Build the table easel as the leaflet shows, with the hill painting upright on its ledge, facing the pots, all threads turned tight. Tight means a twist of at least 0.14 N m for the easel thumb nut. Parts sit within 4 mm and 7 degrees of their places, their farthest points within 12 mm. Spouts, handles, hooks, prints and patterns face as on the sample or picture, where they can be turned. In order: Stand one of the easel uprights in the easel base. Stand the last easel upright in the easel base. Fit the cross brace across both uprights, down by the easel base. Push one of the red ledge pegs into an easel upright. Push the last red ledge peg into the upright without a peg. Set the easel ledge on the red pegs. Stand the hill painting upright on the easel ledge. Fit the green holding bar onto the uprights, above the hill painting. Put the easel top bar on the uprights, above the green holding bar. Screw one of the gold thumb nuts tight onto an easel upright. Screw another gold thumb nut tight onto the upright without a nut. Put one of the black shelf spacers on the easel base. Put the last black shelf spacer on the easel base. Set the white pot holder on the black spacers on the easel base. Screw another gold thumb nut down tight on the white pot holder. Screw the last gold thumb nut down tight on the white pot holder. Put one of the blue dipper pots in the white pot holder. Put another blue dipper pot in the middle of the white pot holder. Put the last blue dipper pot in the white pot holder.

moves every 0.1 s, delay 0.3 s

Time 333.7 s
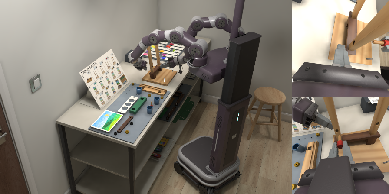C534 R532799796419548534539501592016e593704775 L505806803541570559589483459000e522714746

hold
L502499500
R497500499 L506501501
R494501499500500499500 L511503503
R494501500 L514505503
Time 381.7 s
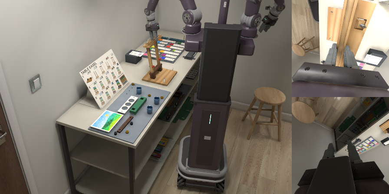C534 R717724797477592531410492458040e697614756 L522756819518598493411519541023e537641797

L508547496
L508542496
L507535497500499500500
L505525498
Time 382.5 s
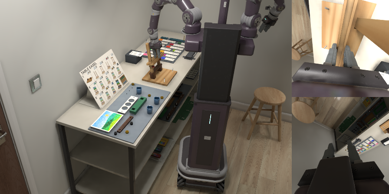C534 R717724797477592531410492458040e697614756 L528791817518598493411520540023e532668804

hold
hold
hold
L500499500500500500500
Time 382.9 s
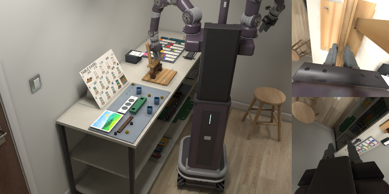C534 R717724797477592531410492458040e697614756 L528793817518598493410519540023e532670805

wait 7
L501499499500500500517
hold
hold
hold
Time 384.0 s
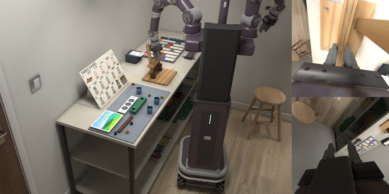C534 R717724797477592531410492458040e697614756 L528793817518598493410519540026e532670805

L500497499
L499489501
L498479502
L498469501
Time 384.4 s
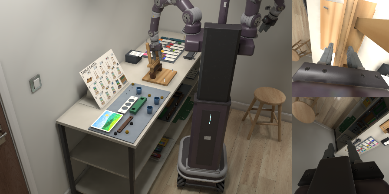C534 R717724797477592531410492458040e697614756 L528793817518598493410519540040e532670805

L498461500
L499453499
L500448498
L501445498
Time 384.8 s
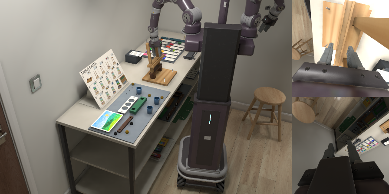C534 R717724797478592531410492458040e697614756 L527781818517598493410519540040e534659803

L501445499
L501448499
L500452499
L500463499
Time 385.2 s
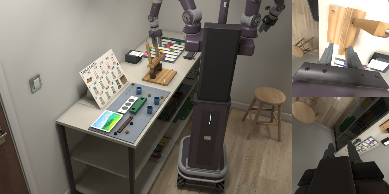C534 R717724797478592531410492458040e697614756 L527758818517598493410518540040e539640797

L500475499
L500487499
hold
hold
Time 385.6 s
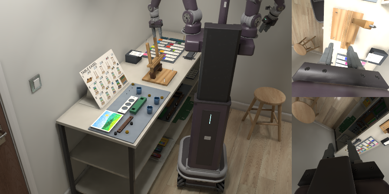C534 R717724797477592531410492458040e697614756 L527743818517598493410518540040e544630792

hold
B500500501
B497500508
B493499519
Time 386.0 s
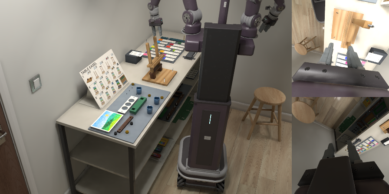C534 R717724797477592531410492458040e697614756 L527741818518598493410519540040e545628791

B489498532
B485497544
B481496555
B478496564
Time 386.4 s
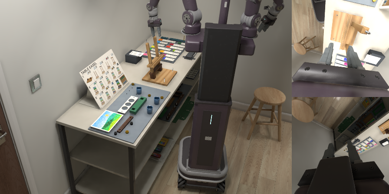C534 R714724800476592530412492453040e696614757 L523741810518598493408519535040e541628784

B476495570
B475495575
B475495576
B474495576
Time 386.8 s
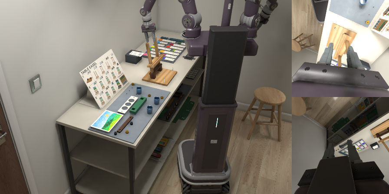C534 R700724805471592525422492438040e691614760 L511741780519598497404519518040e534628759

B475494574
B477495569
B479496561
B482497552
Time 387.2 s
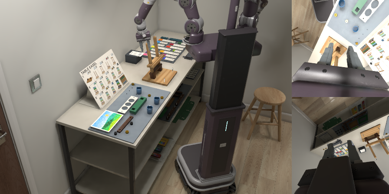C534 R682724809466592518438492422040e684614763 L504741742519598502402519496040e531628727

B486497542
B490498529
B495499516
B499501508
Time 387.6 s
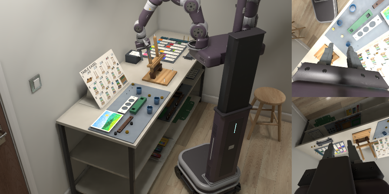C534 R670724809464592512452492413040e678614765 L504741714519598505404519480040e534628704

B502504511
B504508522
B506512535
B508516547
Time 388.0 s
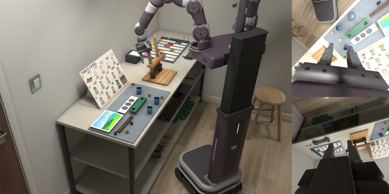C534 R666724810463592510455492411040e676614765 L504741708518598505405519476040e534628698

B510520558
B511523566
B512525571
B512526575
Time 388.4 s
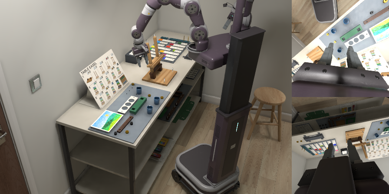C534 R644724813462592505468492406040e659614770 L497741690517598508409519464040e528628685

B512527577
B512526576
B512525573
B511523567
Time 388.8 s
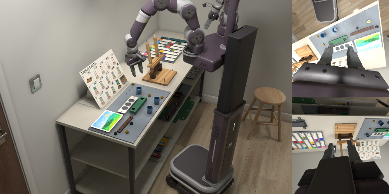C534 R606724811462592497489492401040e632614772 L490741659515598511419519444040e522628660

B509521560
B508518550
B507513539
B505509527
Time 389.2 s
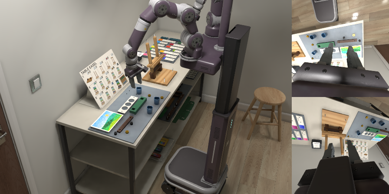C534 R573724802464592489510492401040e606614769 L491742629513598515432519429040e522628637

B502505514
hold
hold
hold
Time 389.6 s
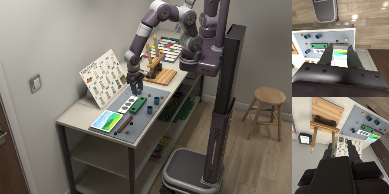C534 R560724796465592486518492402040e596615766 L493742617511598516439519423040e523628627

hold
hold
hold
R501501500 L501501500
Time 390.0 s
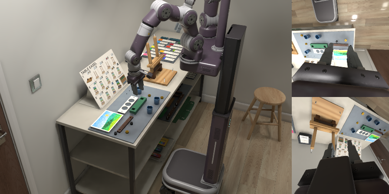C534 R561724796464592486518492402040e596614766 L493741617511598515439519423040e523628627

R501504500e500504500 L501503500e500504500
R501508500e500509499 L501508500e500509500
R501512500e500514499 L501512500e501514500
R501516500e500517500 L501516500e501517500
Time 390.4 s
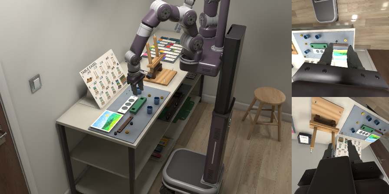C534 R560725796464592486518492402040e596615766 L493742617511598515439519424040e523629627

R501521500e500520501 L501520500e499520500
R501524500e499523503 L501524500e498523499
R501524501e499523502 L500524500e498524499
R501523501e500523501 L500523501e499523500
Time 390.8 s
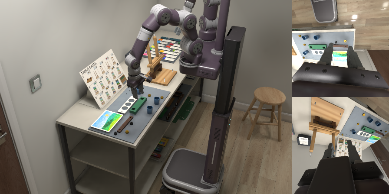C534 R561733796464592486518492402040e596622766 L493750617511598515439519424040e523636627

R501522500e500523500 L501522501e500522500
R501521500e500522500 L501521500e500522500
R501521500e500521500 L501521499e500522500
R501521500e500521500 L501521500e500521500
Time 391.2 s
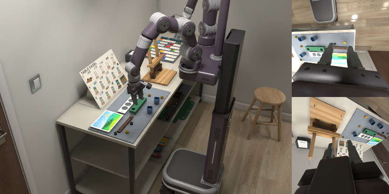C534 R561742796464592486518492402040e595630767 L493759617511598515439519424040e522644627

R501520500e500521499 L501519500e501520500
R500520500e500521499 L501520500e501521500
R501521500e500522500 L501521500e500522500
R501521500e500522500 L501521500e500521500
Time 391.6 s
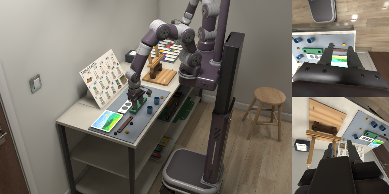C534 R561752796464592486518492402040e595642767 L493769617511598515439519424040e522656627

R501521500e500521500 L501520500e500521500
R501520500e500520500 L501519500e500521500
R501521500e500521500 L500520500e500521500
R501521500e500522500 L500521500e500522500
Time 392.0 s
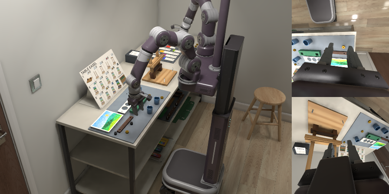C534 R560762796464592486518492402040e595651767 L493779617511598515439519423040e522665627

R500521500e500522500 L501522500e500522500
R501521500e500522500 L501521500e500521500
R501521500e500521500 L501520500e500521500
R501520500e500521500 L501519500e500521500
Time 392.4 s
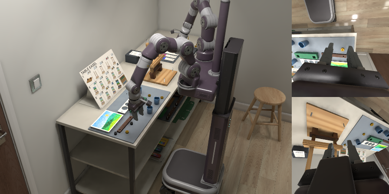C534 R560771796464592486518492402040e595660767 L493788617511598515439519424040e522674627

R501519500e500520499 L501519500e501520501
R501520500e500521500 L501520500e500521500
R501520500e500521500 L500520500e500521500
R500521500e500521500 L500521501e500521500
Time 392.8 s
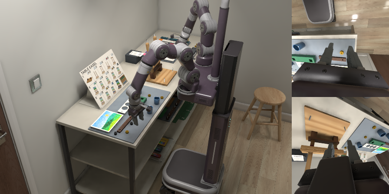C534 R561780796464592486518492402040e595669767 L493797617511598515439519423040e522683627

R500520500e500521499 L501519501e500520500
R501518500e501519499 L501518500e501519500
R501515500e501517497 L501515499e502517501
R501511500e501514497 L501511500e503514501
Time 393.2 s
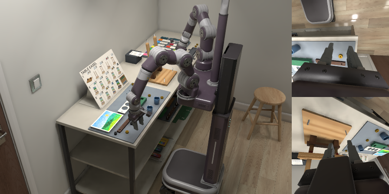C534 R560789796464592486518492402040e595678767 L493806617511598515439519424040e522692627

R501506500e501509498 L501506500e502508501
hold
hold
R499501499500500500520 L499500501500502500510
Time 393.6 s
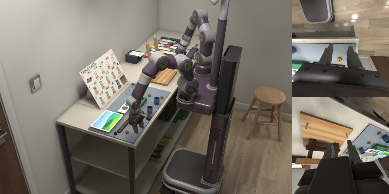C534 R560794796464592486518492402040e596684766 L493811617511598515439519423040e523698627

R492502491497501500500 L490501503497510502500
R484503481494501499500 L480501505495519503500
R474504472492502499500 L474501507493525504500
R466505464489503499500 L471501508492528504500
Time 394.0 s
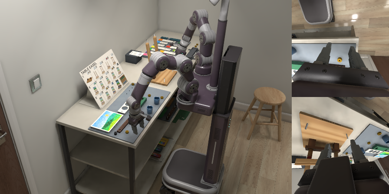C534 R559794794464592485518491402060e595684766 L491811618511599513434517427050e522698628

R463505460488503499500 L470501508492530505500
R463505459487503499500 L469501508493529505500
R463505459487503499500 L470500508493529505500
R463504458487503500500 L469500508492529505500
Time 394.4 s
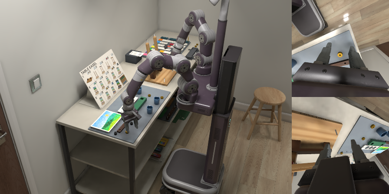C534 R546797780467590473514476404060e587686765 L479812621508600498409506458050e517700635

R463503458487503500500 L469500509492529505500
R463504458487503500500 L469500509492529505500
R463504459487503499500 L469500509492529505500
R463503459487503499500 L469500509493529505500
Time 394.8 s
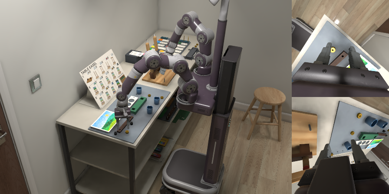C534 R530799762468585459508459409060e576689764 L465813625498599485400498501050e512703641

R462503459487503500500 L470500510493529505500
R462503459487503500500 L469499510492529506500
R463503459487503500500 L469499511492529505500
R463503459487503499500 L469499511493529505500
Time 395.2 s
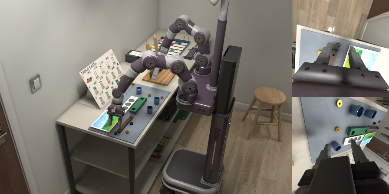C534 R514801745468578446503444418060e564695761 L452813629483596479410494544050e509706646

R463503459487504499500 L469499511493529505500
R463502460487504500500 L470499511493528505500
R462502460487503500500 L474499510493525505500
R462502460487503499500 L479499508495520504500
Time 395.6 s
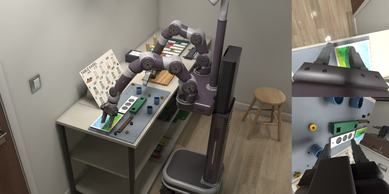C534 R498803727468568434498430429060e552704756 L438813633467592479438496578050e506709648

R463502460487504499500 L488499505497512502500
R463502460487504499500
R463502461487504499500
R463502461487504500500
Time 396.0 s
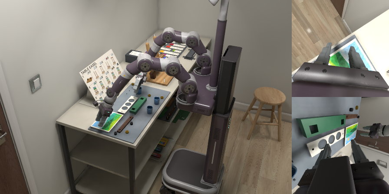C534 R482805710467556424493418443060e541715749 L428813637457589483464500593050e503712649

R465501463487503500500
R467501466488503499500
R474501473491503499500
R483500482494503500500
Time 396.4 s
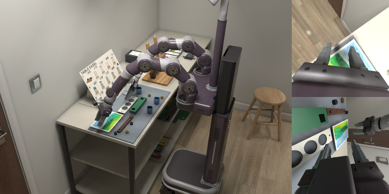C534 R466806693464542417488409459060e533730741 L428813637456588483464500593050e503712649

R492499491496502501500
hold
R500498501
hold
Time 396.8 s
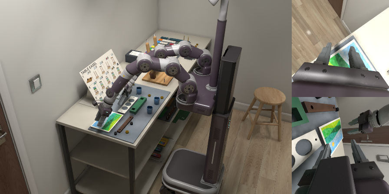C534 R458807684463535414486406468060e530739736 L428813637457588483464500593050e503712649

hold
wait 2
R502499502 L502498501
hold
hold
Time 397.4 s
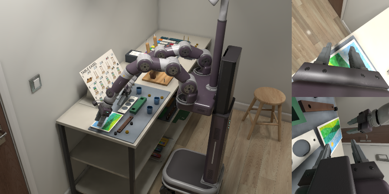C534 R458807684462534414486406469060e530739736 L428813637457588483464500593050e503712649

hold
R502499499 L502505500500500501460
R503499498 L502512500500500501460
R504499497 L502514500500500500461
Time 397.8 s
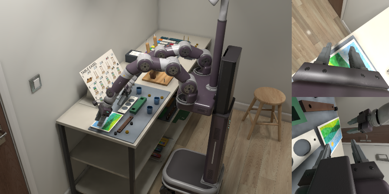C534 R458807684462534414486406469060e530739737 L428813637457588483464500593050e503712649

R504499497 L502514499
R504499497 L501512499
R504499498 L502511500
R503499498 L502508500
